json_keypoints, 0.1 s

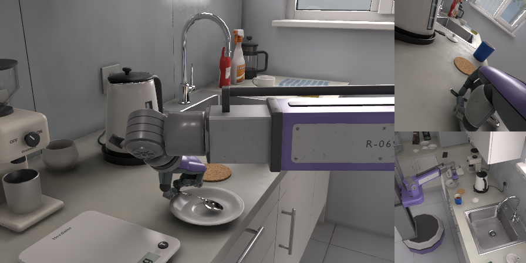R 588 89 16, 12 -12 -99, -10 -99 11, 0, tips 17 38 104, 19 54 103, 7 33 75, -8 29 68, -17 31 60. Camera 209 697 407, 45 -83 -33, -88 -48 0
{"arm": {"points": [572.9, 103.6, 134.4, 588.6, 99.1, 15.1, 586.5, 79.4, 17.2], "thumb": [17.4, 38.4, 103.7], "index": [19.4, 54.5, 103.1], "middle": [6.7, 32.6, 74.8], "ring": [-7.7, 29.1, 67.8], "little": [-16.8, 30.6, 60.0]}}

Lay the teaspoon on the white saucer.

{"arm": {"points": [572.7, 103.7, 132.6, 588.4, 99.4, 13.3, 586.3, 79.6, 15.4], "thumb": [18.4, 40.7, 102.2], "index": [20.5, 51.6, 101.2], "middle": [6.6, 32.2, 75.4], "ring": [-7.9, 29.1, 66.2], "little": [-16.1, 30.9, 61.4]}}
